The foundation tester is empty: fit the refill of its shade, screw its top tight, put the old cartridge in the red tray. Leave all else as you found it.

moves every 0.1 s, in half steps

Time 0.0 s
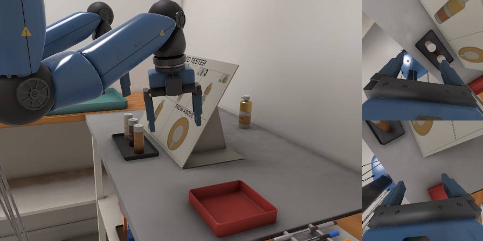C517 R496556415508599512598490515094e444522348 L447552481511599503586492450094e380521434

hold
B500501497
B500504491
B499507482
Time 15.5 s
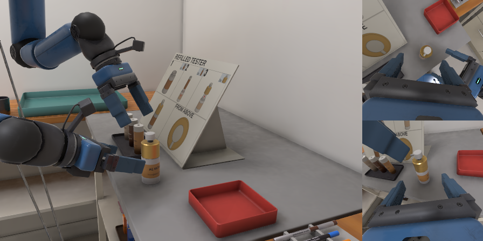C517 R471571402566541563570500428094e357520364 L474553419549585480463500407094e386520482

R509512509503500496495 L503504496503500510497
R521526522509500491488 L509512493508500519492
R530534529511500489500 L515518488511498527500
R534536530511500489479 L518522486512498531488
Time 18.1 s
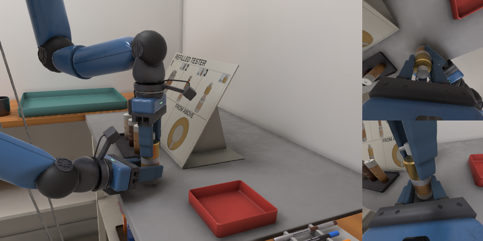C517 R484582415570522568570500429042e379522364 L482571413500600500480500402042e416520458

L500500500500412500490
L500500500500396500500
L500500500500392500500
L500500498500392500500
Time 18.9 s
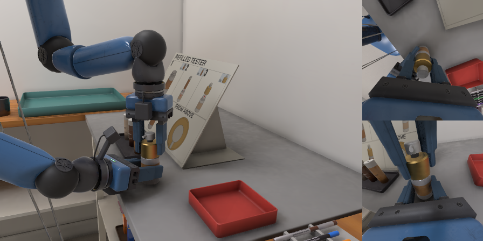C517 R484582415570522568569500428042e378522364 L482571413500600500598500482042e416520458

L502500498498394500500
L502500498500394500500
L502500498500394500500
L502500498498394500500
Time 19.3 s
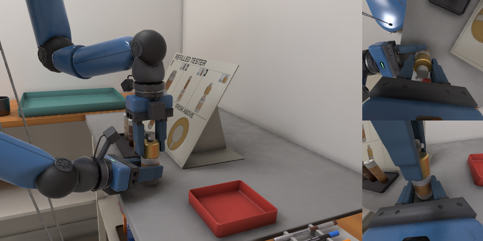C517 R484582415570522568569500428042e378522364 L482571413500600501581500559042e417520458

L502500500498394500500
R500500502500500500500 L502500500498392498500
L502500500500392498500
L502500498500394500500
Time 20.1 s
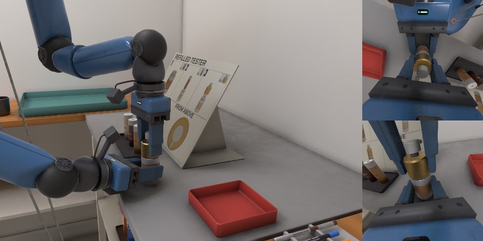C517 R484582415570523567569500428042e378522364 L482571413500600500436499577042e417520458

L502500500500394498500
L502500500500394498500
L502500500500392498500
L502500500500392498500
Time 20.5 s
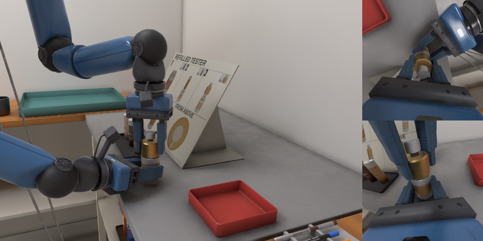C517 R484582415570522568569500428042e378522364 L482571412500600500400500507042e417520458

L500500502500394498500
L500500502500394500500
L500500500500400500512
L500500500500442500500
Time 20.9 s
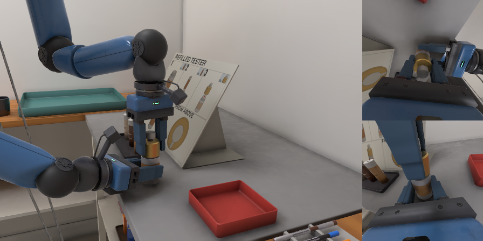C517 R484582415570522568569500428042e378522364 L482570413500600500422500438042e417520458

L500500500500486500500
L500500500500512500500
L500500500500528498500
L500498500500558498500
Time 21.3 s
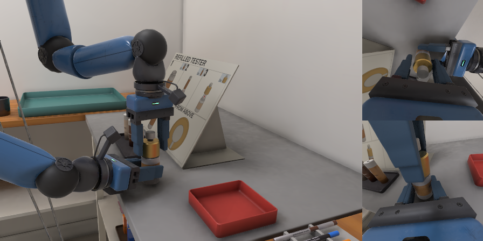C517 R484582415570522568569500428042e378522364 L482571413500600500414500449054e416520458

L498498500500588500500
L500500500500600500500
L500500500500602500500
L500500500500602500500
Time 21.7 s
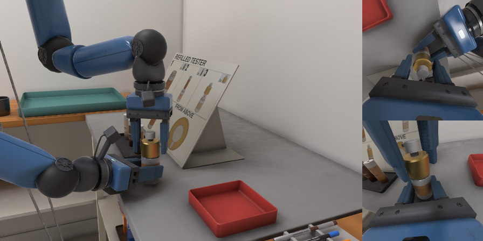C517 R484582415570523568569500428042e378522364 L482571413500600500403500522054e416520458

L500498500500602500500
L500500500500604500500
L500500500500604500500
L500500500500602500500
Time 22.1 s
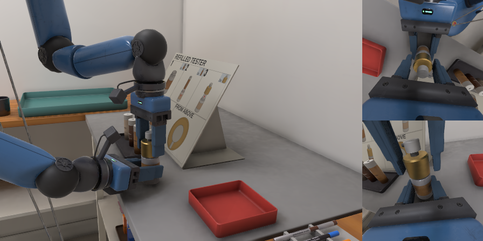C517 R484582415570523568569500428042e378522364 L482571413500600500447500585054e416520458

L500498500500602500500
L500500500500602500500
L500500500500602500500
L500500500500602500500
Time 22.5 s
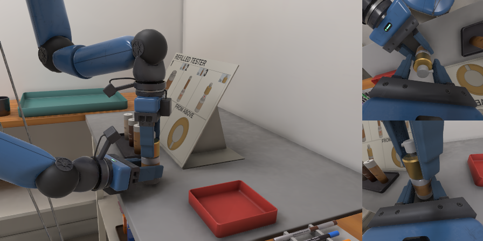C517 R484582415570523568569500428042e378522364 L482571413500600500522500598054e417520458

L500500500500602500500
L500500500500602500500
L500498500500602498500
L498498500500602498500
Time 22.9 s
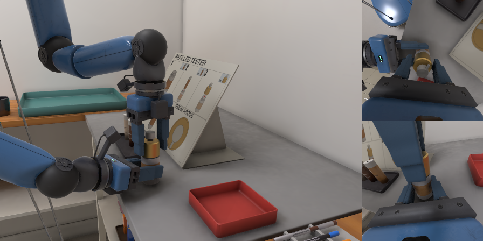C517 R484582415570523568569500428042e378522364 L482570413500600500584500554054e417520458

L498500500500600500460
L500500500502592500460
L502500500500578500460
L500500500500550500500
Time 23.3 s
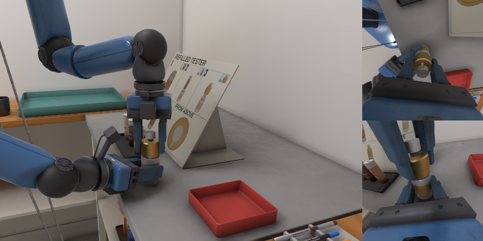C517 R484582415570523568569500428042e378522364 L482571413500600500600500494042e417520458

L500500500500522500460
L500500500500506500490
L500500500500500500490
L500500500500500500490
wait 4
L500500500500456500500
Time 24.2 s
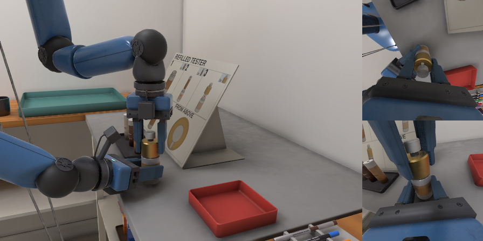C517 R484582415570523568569500428042e378522364 L482571413500600500599500488042e417520458

L500498500500412500500
L500498500500396500500
L500498500500396500500
L500498500500396500500
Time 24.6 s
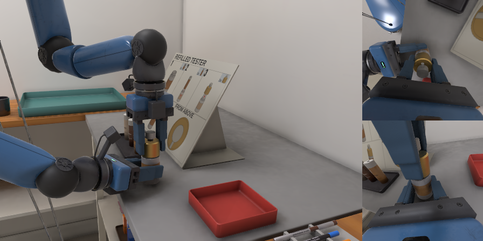C517 R484582415570523568569500428042e378522364 L482570413500600500582500557042e416520458

L500498500500396500500
L500498500500396500500
L500498500500396500500
L500498498500396500500
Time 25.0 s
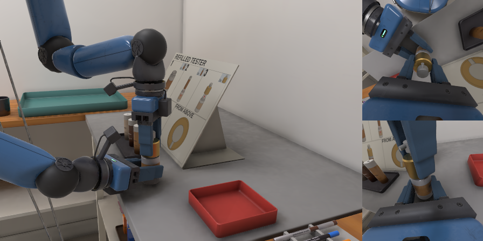C517 R484582415570522568569500428042e378522364 L482570413500600500517500599042e417520458

L500498498500396500500
L500498500498396500500
L500498500498396500500
L500498498498396500500
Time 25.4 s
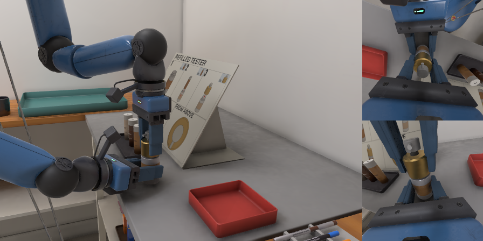C517 R484582415570523568569500428042e378522364 L482570413500600500442500581042e417520458

L500498498500396500500
L500498498500396500500
L500498498498396498500
L500498498498396498500
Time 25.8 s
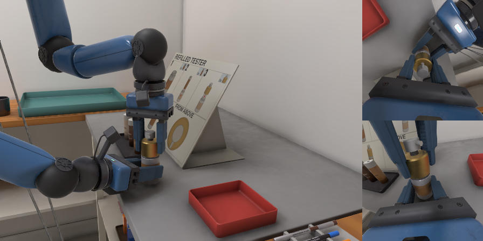C517 R484582415570523568569500428042e378522364 L482570413500600501401500516042e417520458

L500498500498394498500
L500498500498394498500
L502498498500404500512
L502498498500444500500
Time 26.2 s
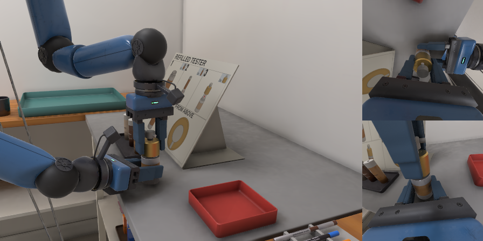C517 R484582415570523567569500428042e378522364 L482570413499600501419500442042e417520458

L502500498498486498500
L498500500500512498500
L498500502500528500500
L500500502500558500500
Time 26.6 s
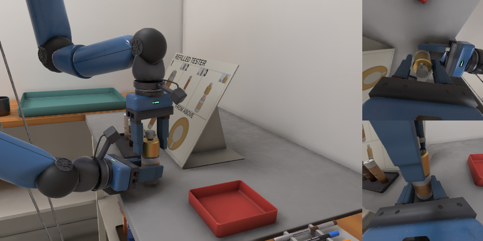C517 R484582415570523568569500428042e378522364 L482570412500600500417500445054e417520458

L500500500500588500500
L500500500500600500500
L500500500500602500500
L500500500500602500500
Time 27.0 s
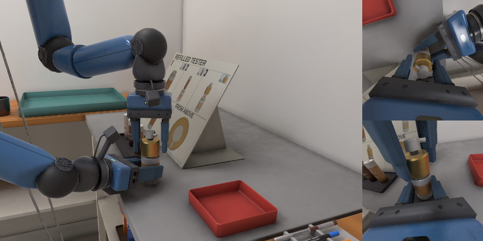C517 R484582415570523568569500428042e378522364 L482570413500600500401500513054e417520458

L500500500500602500500
L500498500500602500500
L500498500500602500500
L500500500500604500500
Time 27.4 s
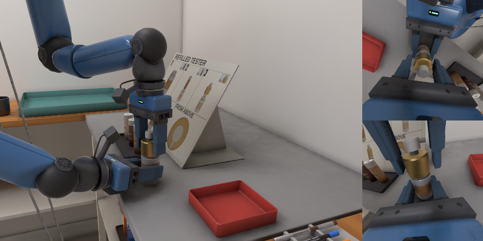C517 R484582415570523568569500428042e378522364 L482570412500600500438500579054e417520458

L500500500500602500500
L498500500500602500500
L500500500500602500500
L500500500500602500500
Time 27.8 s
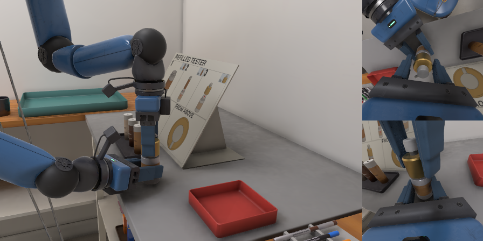C517 R484582415570523568569500428042e378522364 L482570413500600500512500599054e416520458

L500498500500602500500
L500500500500602500500
L500500500500602500500
L500500500502602500500
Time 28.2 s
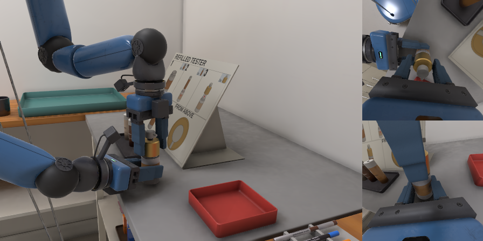C517 R484582415570523568569500428042e378522364 L482570412500600500578500562054e417520458

L500498500502600500460
L500498500500592500460
L500500500500578500460
L500500502500550500500
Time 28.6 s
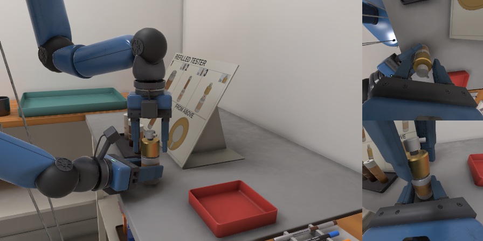C517 R484582415570523568569500428042e378522364 L482570412500600500600500498054e417520458

L500500500500514500500
L500500500500462500460
L500500500500418500490
L500498500500400500490
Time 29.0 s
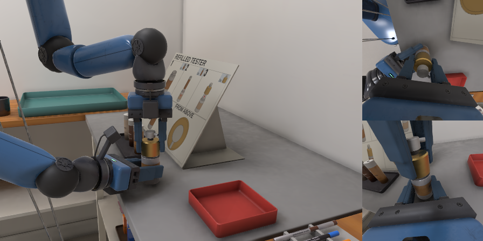C517 R484582415570523568569500428042e378522364 L482570413500600500598500521042e417520458

L500498500500398500490
L500498500500396500500
L500498500500396500500
L500498500500396500500
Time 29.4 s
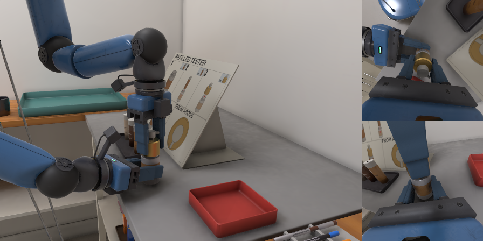C517 R484582415570522568569500428042e378522364 L482570413500600500554500584042e417520458

L500500500500398500500
L500500500500398500500
L498500498498396498500
L500500498498396498500
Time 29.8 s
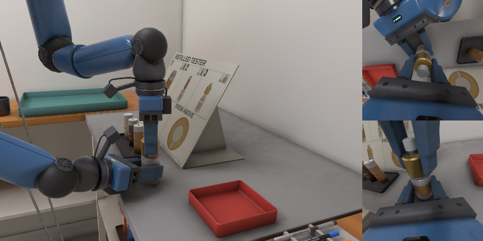C517 R484582415570522568569500428042e378522364 L482570413500600500479500598042e417520458

L500498498500396500500
L500498498500396500500
L500500498498396498500
L500500500498398498500
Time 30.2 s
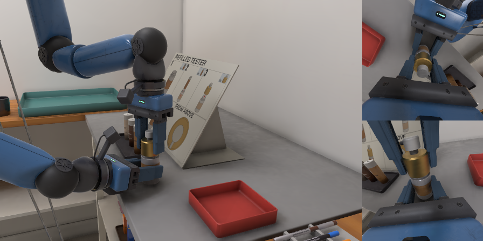C517 R484582415570522568569500428042e378522364 L482570413500600500416500554042e417520458

L500498500498396500500
L500498498500394500500
L502496498500394498500
L500494498500394498500
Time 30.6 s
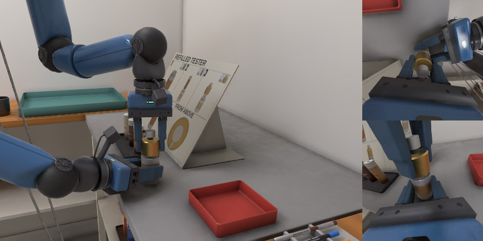C517 R484582415570522568569500428042e378522364 L482569413500600500403500477042e417520458

L500494500500400500500
L500496500500438500500
L500500500500478500500
hold
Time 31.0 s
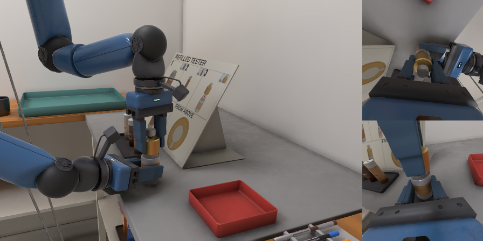C517 R484582415570523568569500428042e378522364 L482569413500600500424500435042e417520458

hold
L500476500
L504456498
L515462490
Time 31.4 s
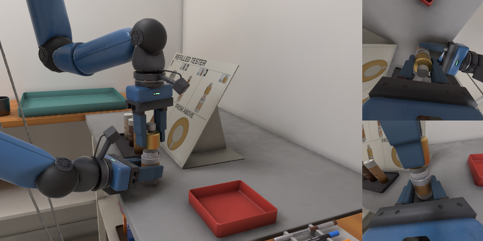C517 R484582415570523568569500428042e378522364 L482564412500600500424500435042e417520457

L528482480
L548506468
L563532458
L562556460
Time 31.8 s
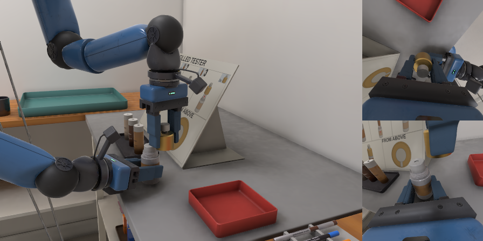C517 R484582415570523568569500428042e378522364 L492565406499600501424500435042e427516451

L548574468
L530580480
L515574490
L505558495
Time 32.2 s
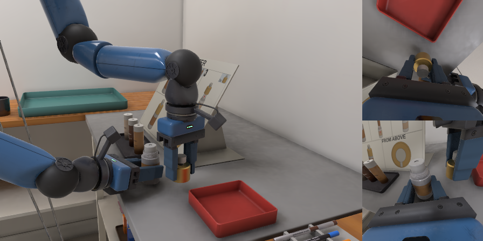C517 R484582415570523568569500428042e378522364 L499582401499600501424500435042e435512446

L500540498
L498524500
L500512500498500500518
hold
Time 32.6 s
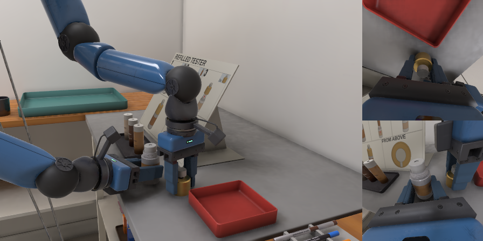C517 R484582415570522568569500428042e378522364 L500588401500600500424500435042e435511445

L500502500
hold
hold
hold
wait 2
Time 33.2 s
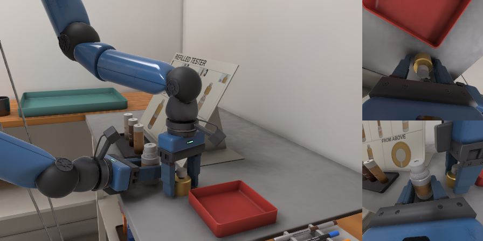C517 R484582415570523568569500428042e378522364 L500588401500600500424499435060e436511445

L498474502
L498448502500498498500
L491438505491498491500
L479442511482498484496
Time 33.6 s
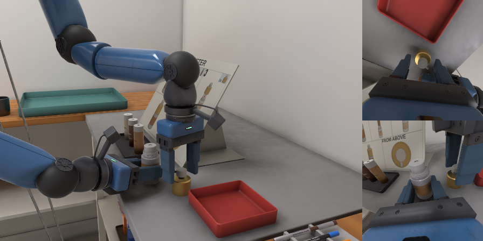C517 R484582415570522568569500428042e378522364 L499579401503600497425500434060e431514448

L472448518479498480500
L468454522477498479494
L466460522475496477500
L466464522475496477500
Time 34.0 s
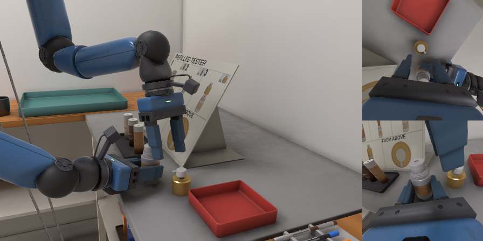C517 R484582415570523568569500428042e378522364 L492568405519596480426501432054e414521460

L466468522475498479500
L466474522475498479496
L470484520480498482500
L476498515484498486500
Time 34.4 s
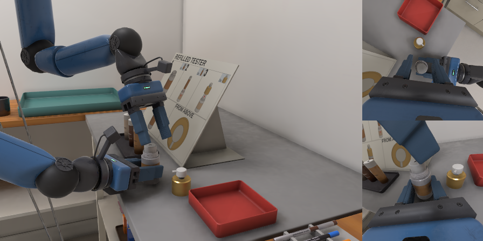C517 R484582415570523568569500428042e378522364 L485563410534587465428500431050e397522471

L487516508
L496528502
L500522500
L500512500500500500460
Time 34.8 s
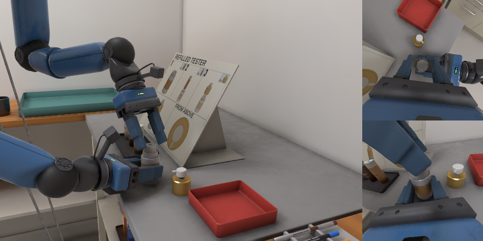C517 R484582415570523568569500428042e378522364 L483567411537585462428500431050e393522474

L500504500500504500460
L500500500500506500460
hold
L500500500500502500463
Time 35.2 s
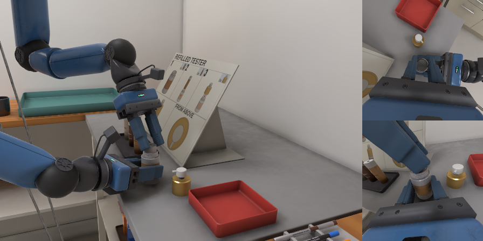C517 R484582415570523568569500428042e378522364 L483567411536585461426500433028e393522473

hold
hold
hold
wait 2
L500472500
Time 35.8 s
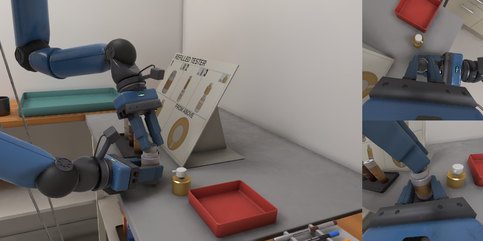C517 R484582415570523568569500428042e378522364 L483567411535585461426500433026e393522473

L500444500
L500422500
L500410500
L500412502500498500500
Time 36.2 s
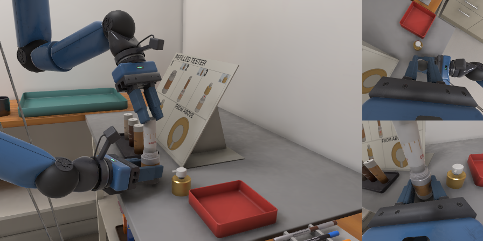C517 R484582415570522568569500428042e378522364 L483549411536585461426500433026e395522472

L501426508500496500500
L502454520500494500500
L506484533500492500500
L506522546500488500500
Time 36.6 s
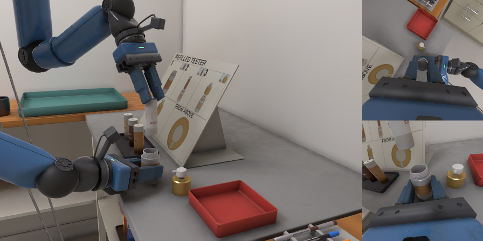C517 R484582415570523568569500428042e378522364 L484542416538585462430500429026e396522471

L507554554500486500500
L505572556500486500500
L505578554500486500500
L503578544500486498500
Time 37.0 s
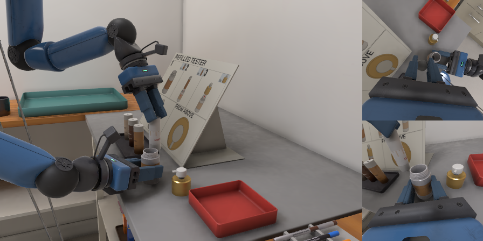C517 R484582415570523568569500428042e378522364 L485558428541585466437499422026e388521474

L502570534502488498500
L502556520502494500500
L501540508
L500522502
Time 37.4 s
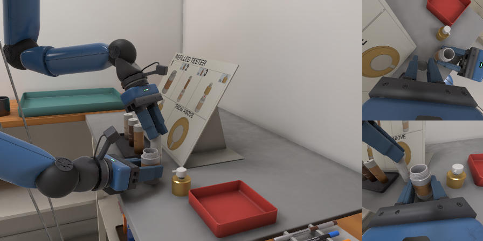C517 R484582415570523568569500428042e378522364 L486569432543585468441500420026e384521475

L498510500500500500524
L498504500
L500502500
hold
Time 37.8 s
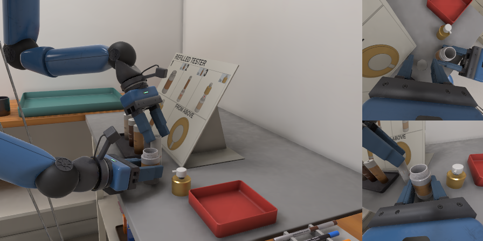C517 R484582415570523568569500428042e378522364 L485570432543585468441500420050e384521475

hold
hold
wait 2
L498482500500498500500
L495464505
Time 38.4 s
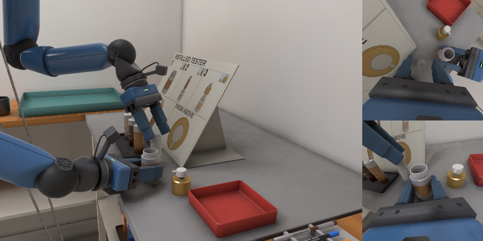C517 R484582415570523568569500428042e378522364 L485567432543585469441500419050e384521475

L481462523500494500500
L465468543500488502500
L453472558500484502500
L446476565502480502500
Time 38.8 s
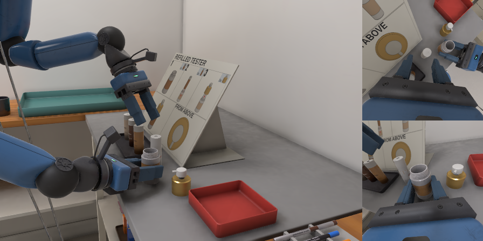C517 R484582415570523568569500428042e378522364 L477560442545585473449500414050e375518476

L445482563502482502500
L453490556500484500500
L465500541500488500500
L477506527502492502500
